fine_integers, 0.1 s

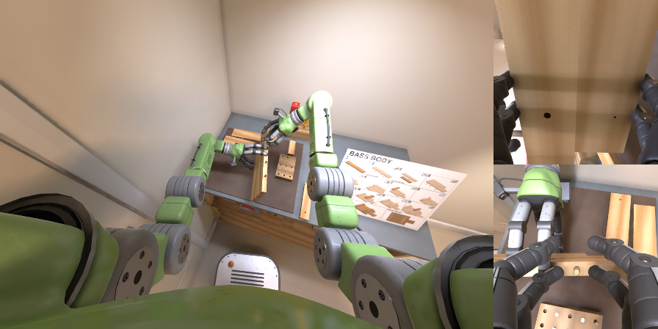R 636 -35 229, 0 66 -75, 100 0 0, 28, tips 18 -24 148, 18 21 148, -18 22 148, -18 -22 148. L 576 -11 136, -3 -95 -32, -1 32 -95, 120, tips 19 69 147, 18 -67 147, -18 -67 147, -18 68 146. Base. Camera 106 7 794, 55 5 -84, 10 -100 0
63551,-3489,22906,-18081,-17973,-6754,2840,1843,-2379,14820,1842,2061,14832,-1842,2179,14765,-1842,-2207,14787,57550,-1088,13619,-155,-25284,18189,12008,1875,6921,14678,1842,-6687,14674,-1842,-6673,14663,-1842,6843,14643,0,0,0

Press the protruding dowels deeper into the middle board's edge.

63465,-4069,24771,-18061,-17967,-6775,7914,1843,-4709,14655,1842,4731,14672,-1842,4842,14658,-1842,-4809,14682,57458,-1083,13622,-214,-25278,18200,10504,1894,3158,14973,1742,-1764,14681,-1942,-435,14177,-1942,-213,13927,7,-10,-2
